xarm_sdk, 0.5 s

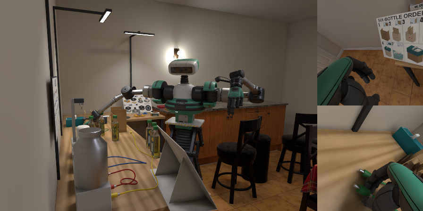R 183 -839 17, 1 -5 -100, -24 -97 5, 11, tips 15 32 124, 24 60 125, 6 58 125, -10 40 64, -21 39 58. L 441 381 355, 1 -1 -100, -100 -3 -1, 31, tips 15 -24 124, 24 -70 126, 6 -70 126, -10 -40 66, -21 -39 60. Base. Camera 1588 452 547, -91 -39 -15, -39 92 1
right.set_servo_cartesian([183.3, -838.5, 17.0, 177.3, -1.1, -13.6])
right.set_gripper_position(100)
right.move_thumb(15.1, 32.3, 124.2)
right.move_index(23.8, 59.7, 125.5)
right.move_middle(6.2, 57.5, 125.2)
right.move_ring(-10.0, 40.1, 64.3)
right.move_little(-21.3, 39.5, 58.2)
left.set_servo_cartesian([440.8, 380.6, 355.5, -179.7, -0.4, -88.3])
left.set_gripper_position(277)
left.move_thumb(15.0, -23.8, 124.2)
left.move_index(23.6, -70.1, 125.6)
left.move_middle(5.8, -70.1, 125.6)
left.move_ring(-10.1, -39.9, 65.9)
left.move_little(-21.3, -38.8, 59.7)
base.move(0.0, 0.0, 0.0)

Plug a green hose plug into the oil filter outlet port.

right.set_servo_cartesian([183.3, -838.5, 49.2, 177.3, -1.1, -13.6])
right.set_gripper_position(0)
right.move_thumb(17.1, 52.1, 117.5)
right.move_index(21.8, 49.7, 121.5)
right.move_middle(5.4, 46.5, 120.1)
right.move_ring(-9.9, 40.0, 60.0)
right.move_little(-20.4, 39.5, 54.7)
left.set_servo_cartesian([440.8, 380.5, 355.5, -179.6, -0.4, -88.3])
left.set_gripper_position(274)
left.move_thumb(15.1, -23.7, 124.2)
left.move_index(23.7, -70.1, 125.6)
left.move_middle(5.8, -70.0, 125.6)
left.move_ring(-10.1, -40.0, 66.0)
left.move_little(-21.0, -38.8, 59.7)
